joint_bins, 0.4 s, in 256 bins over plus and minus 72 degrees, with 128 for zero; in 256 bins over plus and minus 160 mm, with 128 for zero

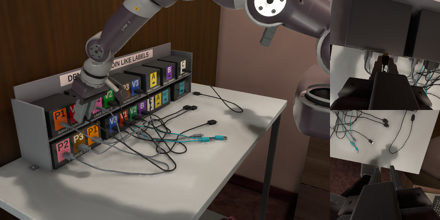R joints 32 -9 22 126 25 34 -73, 332 -299 293, 27 11 -96, 35 -94 -1, 29. L joints 9 62 2 69 11 23 -19, 668 272 139, 42 -1 -91, -1 -100 0, 19. Torso joints 847. Base. Camera 42 852 490, 48 -79 -38, -85 -52 1

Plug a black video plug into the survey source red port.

128 129 128 127 128 128 129 79 127 136 124 117 126 133 131 0 128 128 128 128
